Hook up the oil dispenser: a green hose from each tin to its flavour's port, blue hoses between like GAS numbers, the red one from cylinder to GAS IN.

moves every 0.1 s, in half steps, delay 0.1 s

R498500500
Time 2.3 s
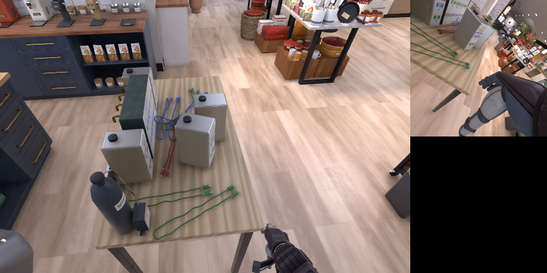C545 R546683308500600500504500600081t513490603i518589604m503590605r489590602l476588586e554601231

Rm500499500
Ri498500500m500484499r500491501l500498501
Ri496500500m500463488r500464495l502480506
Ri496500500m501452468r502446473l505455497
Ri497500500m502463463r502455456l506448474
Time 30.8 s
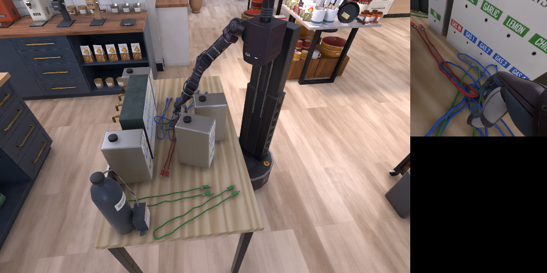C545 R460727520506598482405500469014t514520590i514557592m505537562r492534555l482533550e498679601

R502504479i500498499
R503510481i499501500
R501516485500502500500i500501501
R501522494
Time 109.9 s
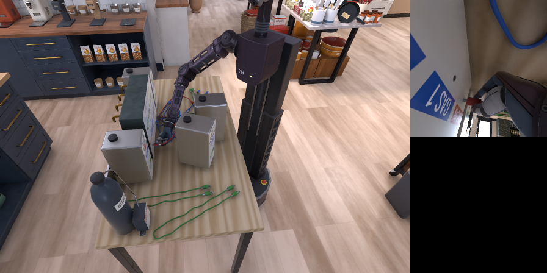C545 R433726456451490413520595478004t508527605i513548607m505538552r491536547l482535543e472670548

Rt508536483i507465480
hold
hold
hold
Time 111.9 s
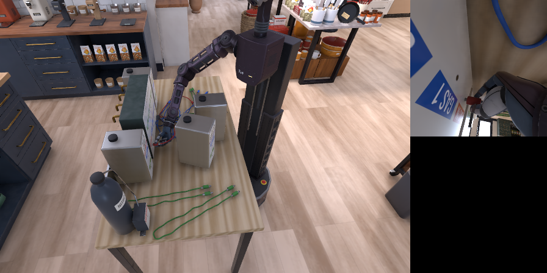C545 R432726456451490413520596478007t511525605i513551605m506536558r491535551l482534546e472669549

Ri500507500l500499505
Rt501499500i500501501
hold
Rt499501501
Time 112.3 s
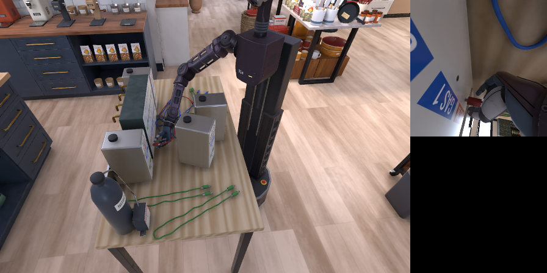C545 R432726457451490413520596478016t513519604i513560605m506536562r492534555l482532551e472669549

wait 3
R504498499
Rl500501500
R504498499l500501499
hold
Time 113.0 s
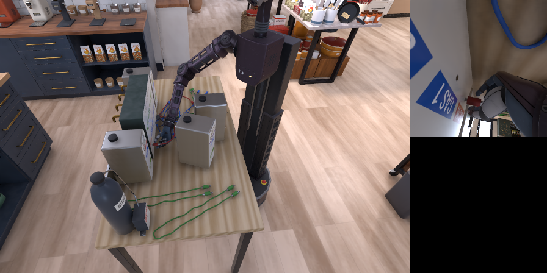C545 R432726456451490413520595478015t513520605i513558606m506536562r492534555l482533551e472669549

hold
R514498499500502510500l500500499
R524496499497504519500
R531496502497506525500
R531498502498506523500e502504502
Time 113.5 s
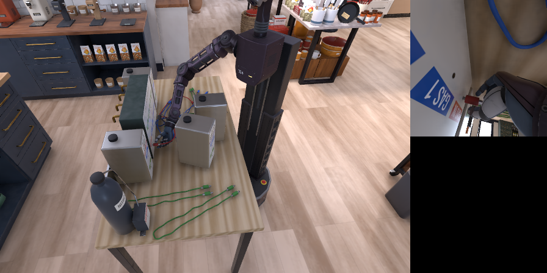C545 R434725456451487414514596477015t513520605i513558606m506536562r492534555l482533550e471668549

R521498502499504515500
R508498500499502506500
hold
Rt500506500i500494500
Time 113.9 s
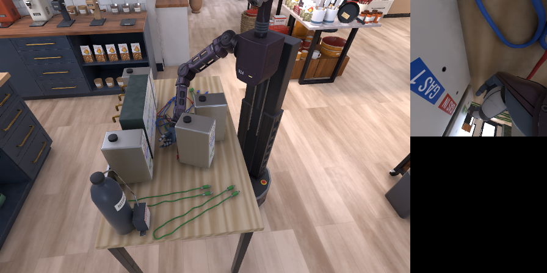C545 R438725457450480416502597476015t513520605i513558606m506536562r492534555l482533550e472669549

R502498500
Rt500506500i500494500
Rt500506500i500494500
Rt500506500i501494500
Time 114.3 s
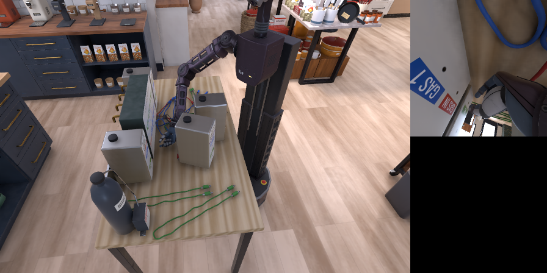C545 R438725457450480416502597476007t513525605i513553606m506536562r492534555l482533550e472669549

Rt500506500i501494500
Rt500506500i501493500
Rt500506499i501494499
Rt500506498i500494498
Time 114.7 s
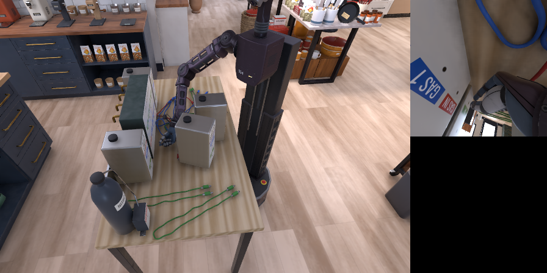C545 R438725457450480416502597476000t513532605i514546606m506536562r492534555l482533550e472669549

R500500498t501515494i502486494m500500498r500500499l500500499
R498500498t502517493i503484493m500500497r500500497l500500498
R498498498t501507498i501493498l501500498
Rt501504499i501496499m500500497l501500498
